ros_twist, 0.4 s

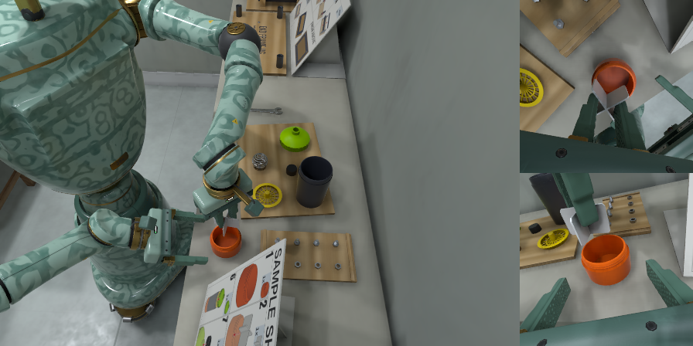R 481 -61 41, 70 60 -38, 65 -76 -1, 96. L 521 -13 102, 0 1 -100, -38 -92 -1, 21. Base. Camera 791 -320 781, -32 53 -79, 84 55 2

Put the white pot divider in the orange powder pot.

right_twist: {linear: {x: 0.000, y: 0.000, z: 0.000}, angular: {x: 0.00, y: 0.00, z: 0.00}}
right_gripper: {position: 0.096}
left_twist: {linear: {x: 0.009, y: -0.019, z: -0.002}, angular: {x: 0.00, y: 0.00, z: 0.00}}
left_gripper: {position: 0.017}
cmd_vel: {linear: {x: 0.000, y: 0.000}, angular: {z: 0.000}}
